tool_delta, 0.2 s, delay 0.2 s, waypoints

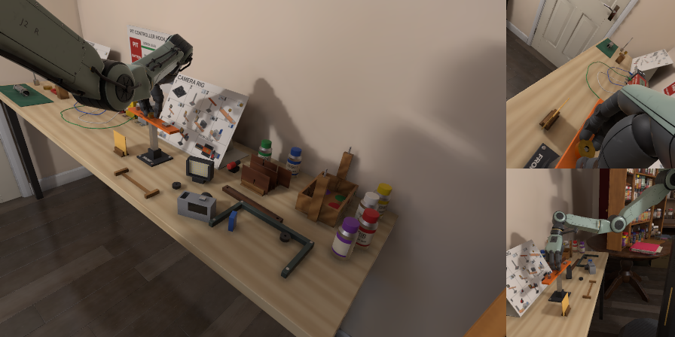R -326 364 972, 0 100 0, -82 0 57, 19, tips 19 35 148, 31 75 150, 8 73 149, -13 50 69. Base. Camera 1354, 6 50 87, 99 -11 0

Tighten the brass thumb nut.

R501501500500500561486t504531488i497484494m499486493r500502498 B500500500
